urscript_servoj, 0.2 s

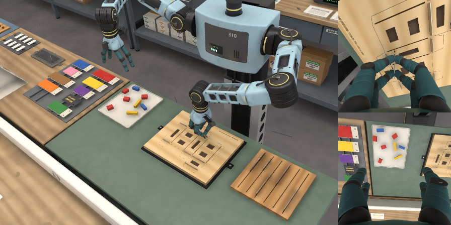R joints 3 114 9 114 -63 91 115, 379 -378 295, 0 0 -100, 0 100 0, 112, tips 19 -66 131, 19 66 131, -19 66 131, -19 -66 131. L joints 93 24 -109 112 -93 70 63, 368 24 70, -2 -5 -100, 91 -42 0, 0, tips 18 5 130, 19 -6 130, -19 -6 130, -19 6 130. Torso joints 772. Base. Camera 1202 594 1124, -55 -48 -68, -58 81 -10
servoj([0.0543, 1.9884, 0.1630, 1.9876, -1.1022, 1.5914, 2.0156]) # right
rq_move(0) # right
set_thumb([0.019, -0.066, 0.131]) # right
set_index([0.019, 0.066, 0.131]) # right
set_middle([-0.019, 0.066, 0.131]) # right
set_ring([-0.019, -0.066, 0.131]) # right
servoj([1.6228, 0.4208, -1.9063, 1.9497, -1.6192, 1.2131, 1.0912]) # left
rq_move(255) # left
set_thumb([0.018, 0.005, 0.130]) # left
set_index([0.019, -0.006, 0.130]) # left
set_middle([-0.019, -0.006, 0.130]) # left
set_ring([-0.019, 0.006, 0.130]) # left
set_torso([0.772])
set_base([0.000, 0.000, 0.0000])

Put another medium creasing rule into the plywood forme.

servoj([0.0545, 1.9906, 0.1669, 1.9860, -1.0975, 1.5937, 2.0154]) # right
servoj([1.6024, 0.2937, -1.8803, 1.9033, -1.6316, 1.2012, 1.4152]) # left
set_thumb([0.018, -0.015, 0.118]) # left
set_index([0.019, 0.025, 0.107]) # left
set_middle([-0.019, 0.026, 0.107]) # left
set_ring([-0.019, -0.026, 0.107]) # left
set_torso([0.771])
